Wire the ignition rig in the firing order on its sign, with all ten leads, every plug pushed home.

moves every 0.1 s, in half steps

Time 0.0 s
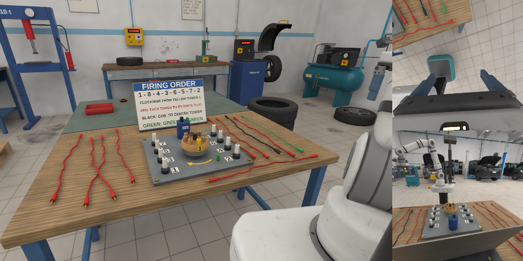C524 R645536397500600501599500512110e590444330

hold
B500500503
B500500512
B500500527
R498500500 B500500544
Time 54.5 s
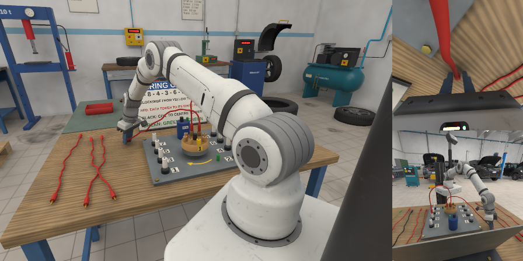C524 R415613479473596512460500408018e478509409

hold
hold
hold
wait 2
R500482500
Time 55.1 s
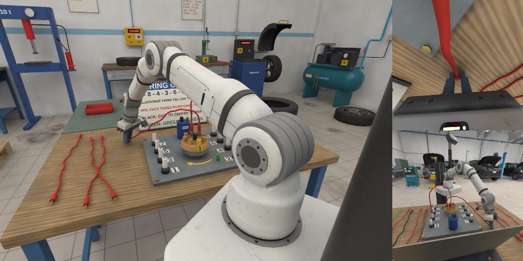C524 R415613479473596512460500408013e478509409

R502464498500500498500
R512448490499496492500
R523446482498490486500
R536458474498486478500
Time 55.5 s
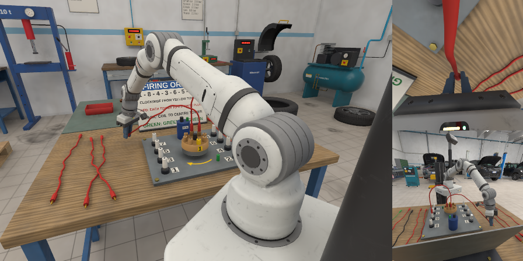C524 R417604477477597511463501407013e480502406

R545476468497484470500
R549482465496484466500
R549480467496484466500
R549476467497484468500
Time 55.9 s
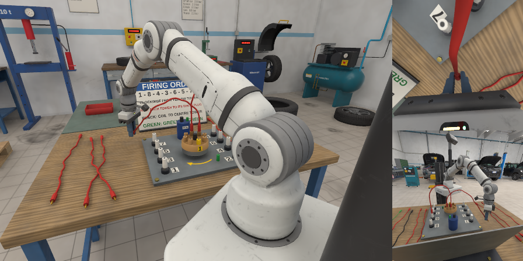C524 R427599470499600507475507403013e479497403

R549474467495484468500
R549472467497484468500
R547474468497484468500
R547474468497484468500
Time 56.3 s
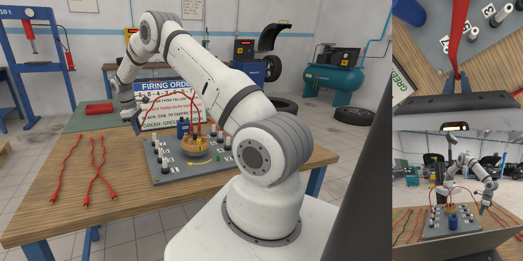C524 R437594463521598506488508401013e478492398

R548474470497484468500
R548474470496484466500
R546474470496484466500
R544472470495486468500
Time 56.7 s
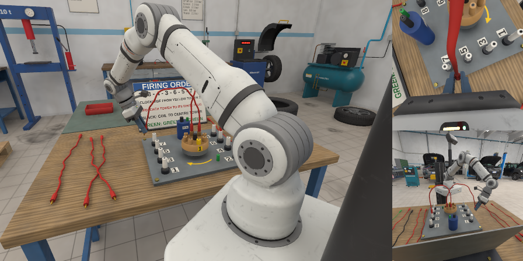C524 R447588457543590507502507400013e477488394

R546468470495486468500
R546470470497484468500
R542480471497484468500
R535502480496490476500
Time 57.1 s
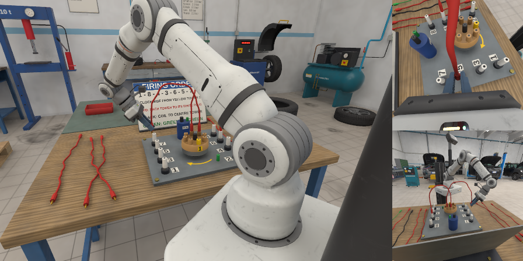C524 R457583450561578511515502401012e476485391

R527522491498494486500
R516526497
R506518499
R502508500
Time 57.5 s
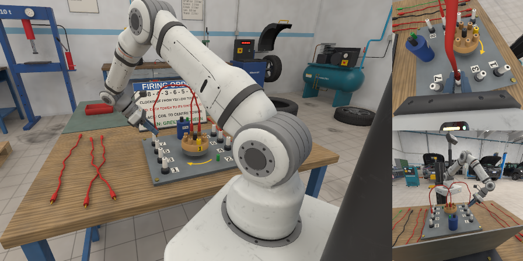C524 R460587449566574512517500402012e475487391

hold
hold
hold
hold
R500508500
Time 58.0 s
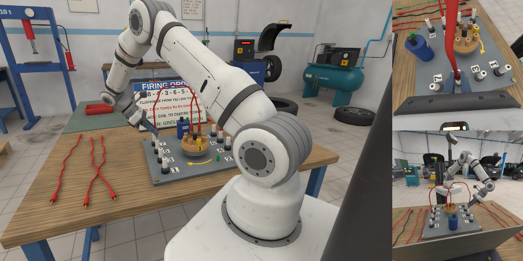C524 R460588449566575512517500401012e475487391

R500518500500500502500
R500524500
R500520500
R500512498
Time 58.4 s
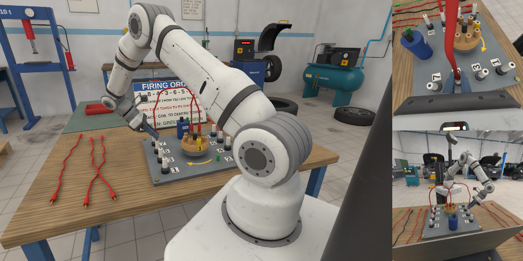C524 R460592449565575512517500401012e474489392

R500506500
hold
hold
hold
R500510500
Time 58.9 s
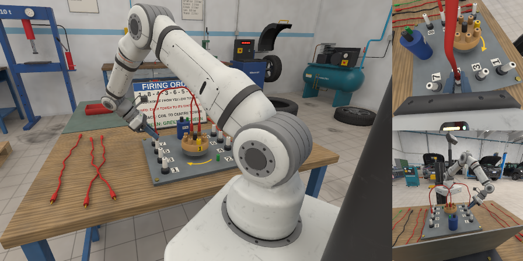C524 R460592449565575512517500401012e474490392

R500518500
R500524500499500504500
R500528500499500508500
R500522500500500502500
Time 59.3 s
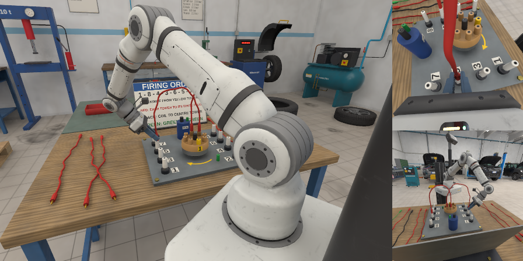C524 R460594449564576512517501401012e474490393

R498522500501500494500
R498522500499500496500
R500522500498500502500
R500510500499500504500
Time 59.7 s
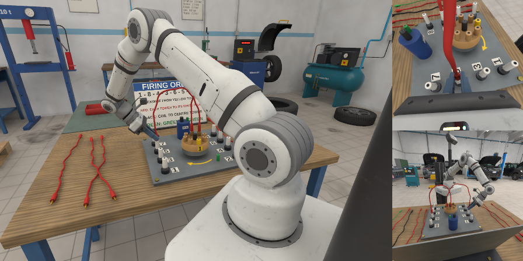C524 R460594449566574512517501401012e473492393

R500500500
R500496500
hold
hold
R500496500500500500510
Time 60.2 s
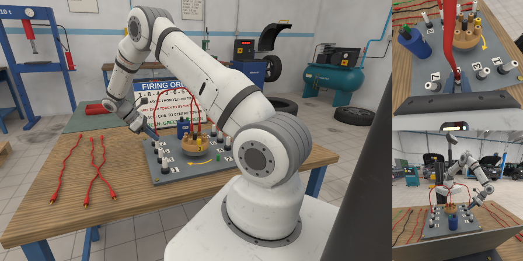C524 R460594449565575512517501401012e474491393

R500496500500500500509
hold
hold
R493494497
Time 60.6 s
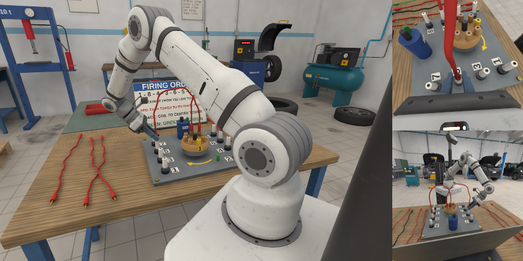C524 R460594449565575512517501401021e474490393

R483480497
R468468491496496503500
R453462484489490504500
R443470475483484507500
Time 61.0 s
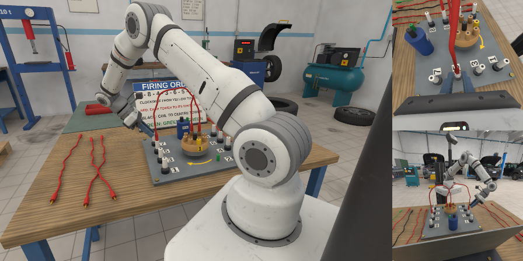C524 R454588447563576511520497402021e472489390

R444484471477478508500
R448496468475476510500
R452502468475474510500
R456506467475474510511
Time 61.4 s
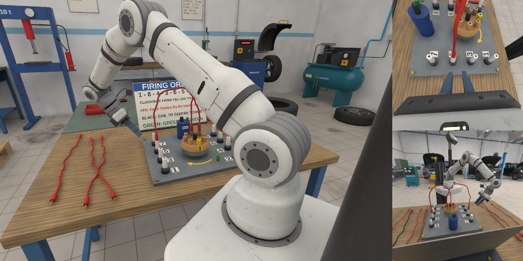C524 R442586441556582508538483409021e470488386

R462508468473474511500
R466510469473474511500
R470510469473476511500
R476510468473476511500
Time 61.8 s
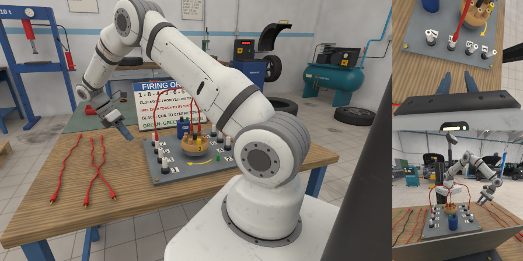C524 R435588434549587502556470423032e469488385

R482512468473476511500
R489514469471478509500
R495514468471478509500
R499514470471478509500
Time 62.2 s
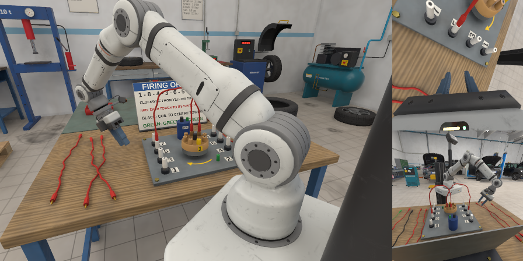C524 R432591427543590492570460441032e468488384

R501512469471478509500
R501512469471478507500
R497512468471478509500
R494510466471478509500
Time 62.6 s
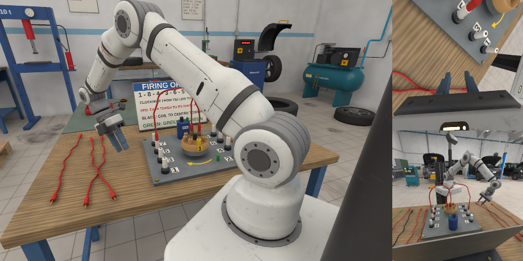C524 R431593421540589480581455463032e469489385

R494510466471478509500
R492510467471478509500
R492512465471476511500
R494512463473476511500
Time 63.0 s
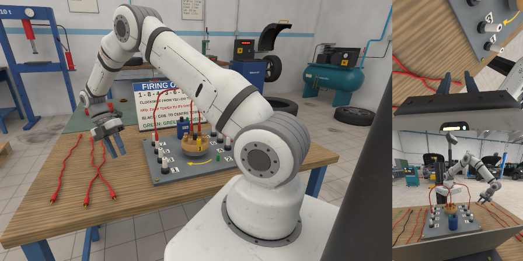C524 R430596414538587468589456487032e467491386

R496512462473476511500
R496514462471478511500
R496516462471478511500
R498514462474478513500
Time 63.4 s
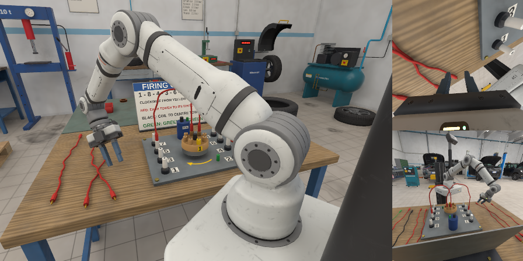C524 R429599405538582457592463511032e465494386

R500512464474478513500
R500510465471478511500
R499508470471476509500
R497502472471476509500
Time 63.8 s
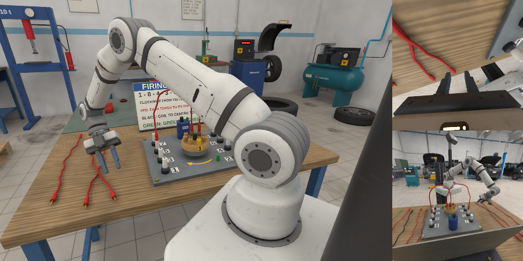C524 R429601398540576448591476533032e463498386

R496498474471478511500
R496496476471478511500
R498496478471478509500
R499500480475480508500
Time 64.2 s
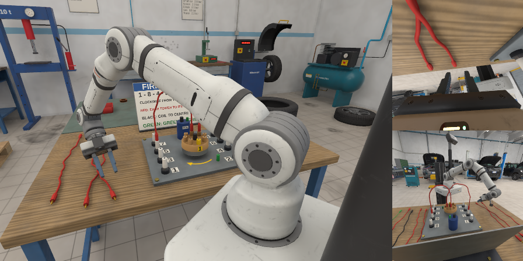C524 R428601393544567440585491552032e461503386

R501502484481486507500
R504506485487490504500
R504508489
R503506493498498500500
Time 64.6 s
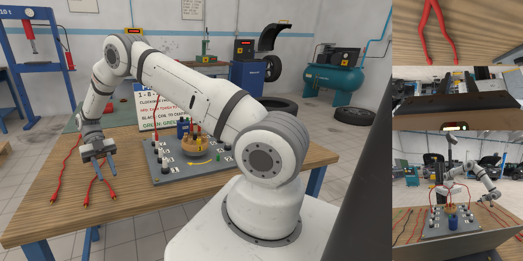C524 R428602390546562437581500559032e459505386

hold
hold
R500500500
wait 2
R509526482500504500500
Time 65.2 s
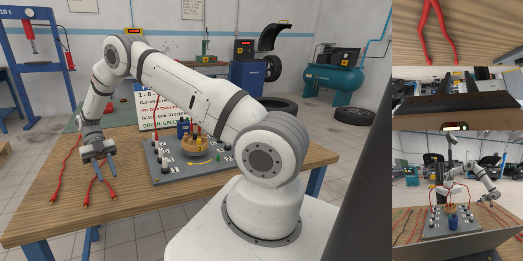C524 R428603389546562437581500559032e459506386

R519550468500506500500
R521552468
R516538477500502500500
R511524484
